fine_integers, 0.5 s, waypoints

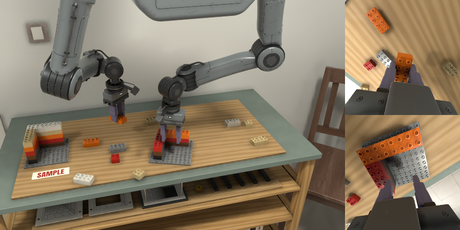R 119 25 95, 0 0 -100, -51 -86 0, 47. L 283 202 128, 1 1 -100, 66 -75 0, 31. Base. Camera -861 287 787, 83 -23 -50, -27 -96 -1
11874,2466,9513,-30266,8336,-23,4653,28322,20158,12829,-29344,-11044,-139,3051,0,0,0

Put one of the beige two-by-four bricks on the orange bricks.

11221,-14709,9533,-27752,14700,16,4653,20173,6127,12657,-31119,4473,57,32,-2,0,2
